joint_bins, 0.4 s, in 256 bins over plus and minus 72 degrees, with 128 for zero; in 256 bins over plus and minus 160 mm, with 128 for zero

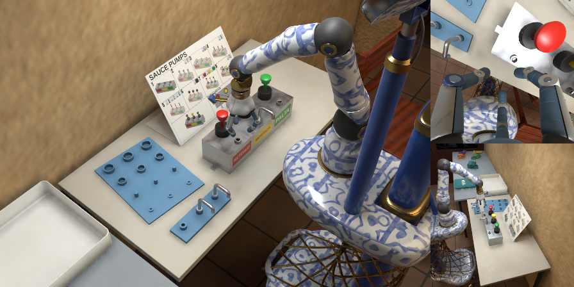R joints -69 16 -53 125 16 46 96, 385 125 1009, 1 -1 -100, 0 -100 1, 50, tips 0 -33 146, 28 16 146, -29 17 146. Torso joints 579. Base. Camera -317 1070 2153, 45 -53 -72, -77 -64 -1

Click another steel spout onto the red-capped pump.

121 143 142 121 142 123 141 89 128 128 128 128 128 128 128 128 128 128 128 128 128
